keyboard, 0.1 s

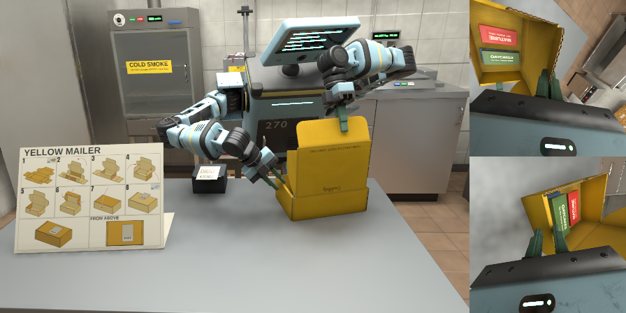R 126 495 987, 64 76 12, 74 -65 14, 21. L 307 298 939, 8 88 -47, 16 -48 -86, 2. Base. Camera 583, -1 37 93, 100 4 0

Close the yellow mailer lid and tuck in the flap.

R> x1 L> f1 w1 k2 l1
